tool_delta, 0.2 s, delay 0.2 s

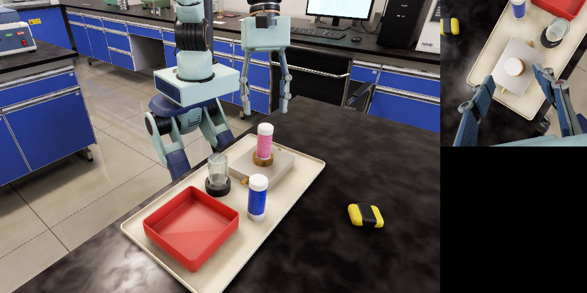R 100 271 578, 4 94 -34, -100 1 -9, 70. Camera 445, -1 55 83, 100 1 0

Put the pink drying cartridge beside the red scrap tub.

R500500505500500500490
